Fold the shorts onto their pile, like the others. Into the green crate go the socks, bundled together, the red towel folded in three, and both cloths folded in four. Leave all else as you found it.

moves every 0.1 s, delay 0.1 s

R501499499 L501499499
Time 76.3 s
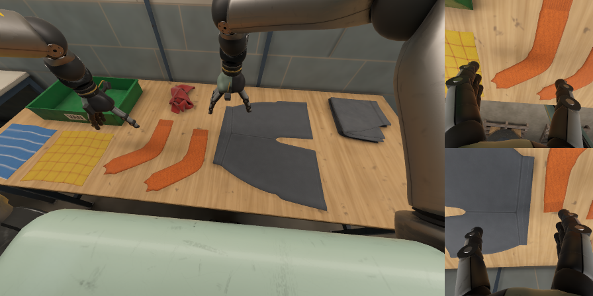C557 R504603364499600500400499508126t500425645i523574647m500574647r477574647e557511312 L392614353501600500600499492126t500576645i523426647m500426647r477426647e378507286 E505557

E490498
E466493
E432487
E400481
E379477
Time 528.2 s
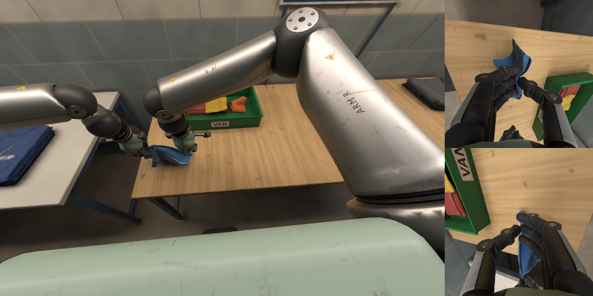C555 R462628345497594534508534406000t500494643i523505646m500509648r477505646e530528324 L418628341497594534492466594000t500506643i523495645m500488647r477494645e366533275 E495555

hold
R505497500500500503500m500496498 L503495500500500503500
R510495501499499505500 L505490501500500505500
R517493502498499509500t500498501i500502500m500498499r500502500 L508483504499500508500
R520491502497500512500t500497501m500499499 L509479505498500511500
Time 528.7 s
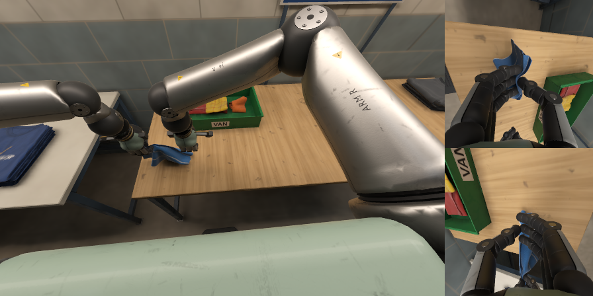C555 R464627345494594533507534406000t500495643i523505646m500509647r477505646e535528325 L419626342494594534493466594000t500506643i523495645m500488647r477494645e368531278 E495555

R521491503496500513500t500492501i500506500m500503499r500506500 L510477506498500512500e532474528
R519492503496499513500t500496501i500503500m500500499r500502500 L509477506498500512500e535470525
R516494502496499513500t500494501i500505501m500503500r500505501 L507477506498499512500e539468522
R514496502497499513500t500497501i500502501m500502500r500502501e547510498 L506479505498499512500e541469519
R512497503497499513500t500494500i500505500m500505500r500505500 L505479505498499512500e542469515
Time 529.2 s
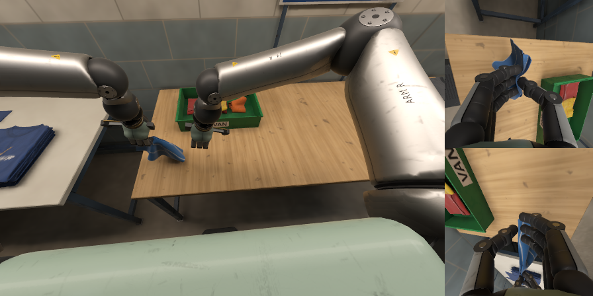C555 R473623347472592527500528404004t500489644i523510646m500510647r477510646e562530328 L422615345474592530500469595000t500506643i523495645m500488647r477494645e384517290 E495555

R510498504496499513500t500498500i500501500m500501500r500502500 L505479505498499511500e542472512
R508500504496498514500t500496500i500504500m500504500r500504500 L505479506498499511500e542474509
R508501504497498514500t500498500i500502500m500502500r500502500 L505479506498500511500e542476506
R507501504497498513500t500495500i500505500m500505500r500505500 L504480505498499510500e542478504
R506501505496498513500t500498500i500502500m500501500r500501500 L503481505498499510500e542481502
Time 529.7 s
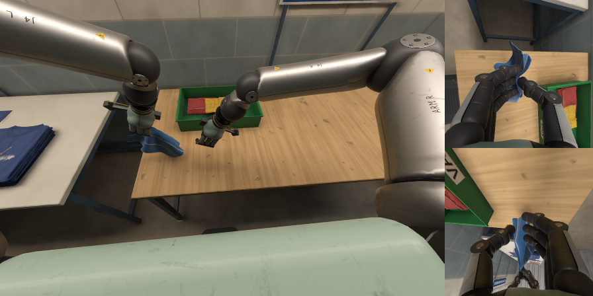C555 R478622350450584521496522402013t500484645i523514646m500515647r477515647e585538325 L424604349455586526505473596000t500506643i523495645m500488647r477494645e406501296 E495555

R505501505496498513500t500496500i500504500m500504500r500504500 L503481505498499510500e543484501
R505503505497498513500t500498500i500502500m500501500r500502500 L503481505498499510500e543486500
R503503506497498513500t500495500i500505500m500505500r500505500 L502481505498499510500e542488499
R502504506497499513500t500498500i500501500m500501500r500501500 L501483504498499510500e540492499
R501504505498499510500t500496500i500504500m500504500r500504500 L500487503499500508500e529497500
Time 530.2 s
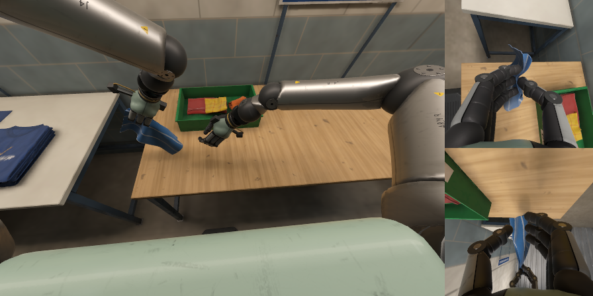C555 R480624354431571513495514401022t500480645i523519646m500519647r477519647e598549320 L425594352440577522508479597000t500506643i523495645m500488647r477494645e428492295 E495555

R501503503499499506500t500493500i500506500m500507500r500506500 L500492502500500505500e516501501
Rt500492500i500508500m500508500r500508500 L499496500
hold
R499499499500500500500i500503500r500503500 L498499499500500500500
hold
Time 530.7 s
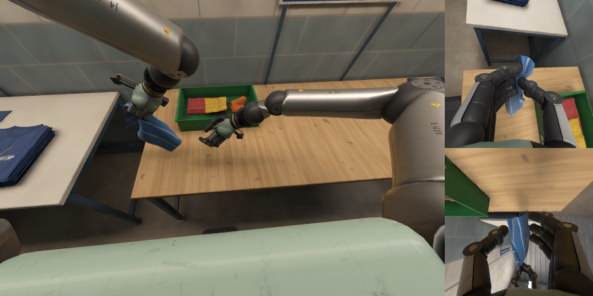C555 R480625355423563511495511401038t500472645i523527646m500527647r477527647e601554318 L425590353433572520509480598000t500506643i523495645m500488647r477494645e437490295 E495555

R500499499
hold
hold
hold
hold
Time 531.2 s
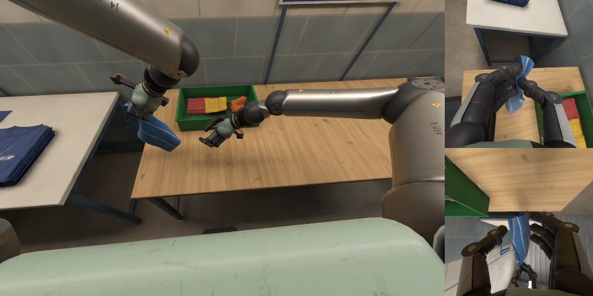C555 R480625355423563511495511401040t500470645i523528646m500528647r477528647e601554318 L425590353433572520509481598000t500506643i523495645m500488647r477494645e437490295 E495555

hold
hold
hold
hold
hold
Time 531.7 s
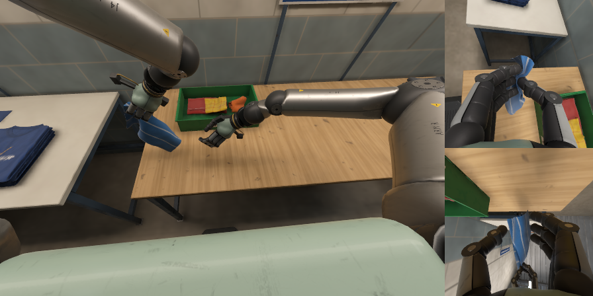C555 R480625355423563511495511401040t500470645i523528646m500528647r477528647e601554318 L425590353433572520509481598000t500506643i523495645m500488647r477494645e437490295 E495555

hold
hold
hold
hold
hold
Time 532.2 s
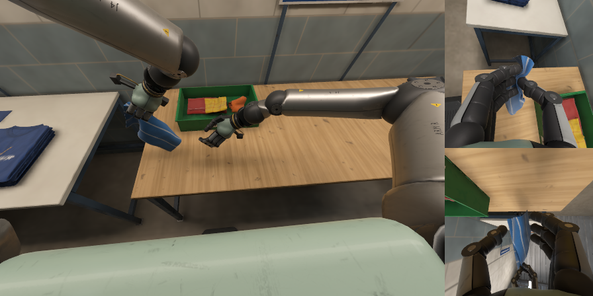C555 R480625355423563511495511401040t500470645i523528646m500528647r477528647e602554318 L425590353433572520509481598000t500506643i523495645m500488647r477494645e437490295 E495555

hold
hold
hold
hold
hold
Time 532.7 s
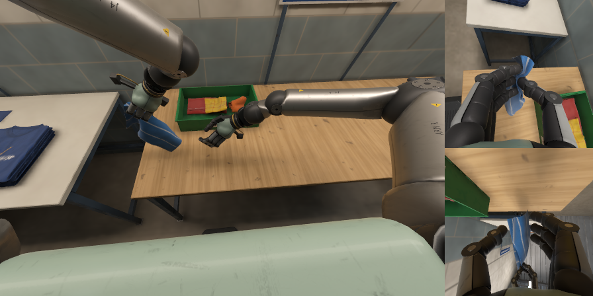C555 R480625355423563511495511401040t500470645i523528646m500528647r477528647e602554318 L425590353433572520509481598000t500506643i523495645m500488647r477494645e437490295 E495555

hold
hold
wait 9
R499499499
R497499499500500503500 L500496498
R494499498499499507500r500499500 L499492498
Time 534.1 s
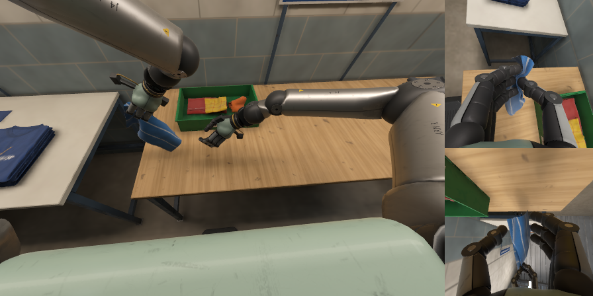C555 R480625355423563511495511401040t500470645i523528646m500528647r477528647e601554318 L425590353433572520509481598000t500506643i523495645m500488647r477494645e437490295 E495555

R492499498498499511500t500501500i500499500m500499500 L499487498
R489498498498498514500 L500483499
R488497499499498516500t500504500m500498500r500498500 L500481499e507489489
R488497499499498516500t500501500i500499500r500499500 L499480499e512487486
R488496498498498516500 L500480498e509489488
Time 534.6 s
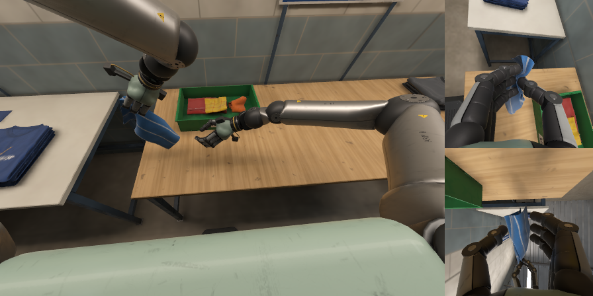C555 R475624355412546507496507400038t500471645i523527646m500527647r477527647e603563316 L425583353433572520509481598000t500506643i523495645m500488647r477494645e437486291 E495555

R488495498498498516500t500501500i500499500 L500481498e503493491
R488496499498498517500t500501500 L499481499e501494492
R487496499498498517500i500499500m500499500r500499500 L498480499
R486495498498499516500i500499500 L499480499
R487494498498499516500i500499500m500499500 L500480498
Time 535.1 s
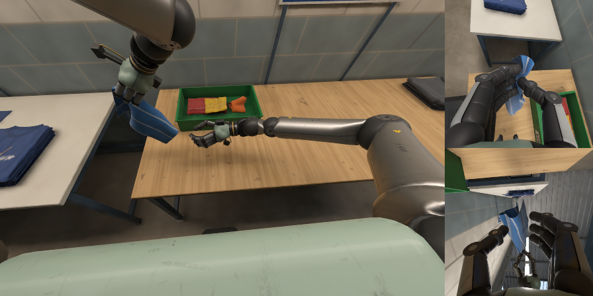C555 R469622355402518502498502400036t500473645i523526646m500526647r477526647e600576315 L425572353433572520509481598000t500506643i523495645m500488647r477494645e439481284 E495555

R487494499499498516500i500499500r500499500 L499480498
R487494499499498516500t500501500i500499500m500499500r500499500 L499480498
R486493499499498516500t500503500m500498500r500498500 L499481499
R487493498499498516500t500501500m500499500r500499500 L499480499
R487492498499499516500t500502500i500499500m500499500r500499500 L499480498
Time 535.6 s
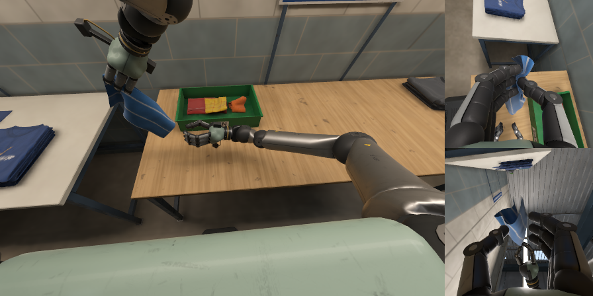C555 R462618355401488499501499400033t500474645i523525646m500525647r477524647e591591313 L425562353433572521509481598000t500506643i523495645m500488647r477494645e440478280 E495555

R486491498500499516500t500501500 L500480498
R486490499500498516500i500499500 L500480499
R486489499500498517500m500499500r500499500 L499480499e507496493
R486489499499498516500i500499500 L499479499
R485488498499498516500t500501500m500499500r500499500 L500479498
